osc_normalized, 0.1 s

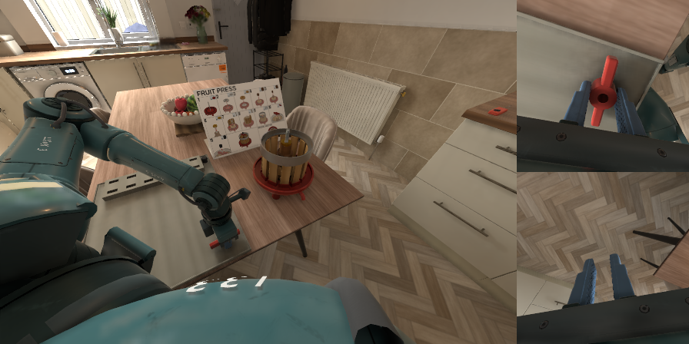R 399 -299 277, 0 0 -100, 0 100 0, 20. L 272 224 26, 0 0 -100, -55 -84 0, 31. Base. Head 26 43. Camera 104 36 507, 66 32 -68, 43 -90 0

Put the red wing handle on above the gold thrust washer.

[0.000, 0.000, 0.000, 0.000, 0.000, 0.000, 0.64, 0.022, -0.003, 0.075, 0.000, 0.000, 0.000, 1.00, 0.000, 0.000, 0.000, 0.000, 0.000]
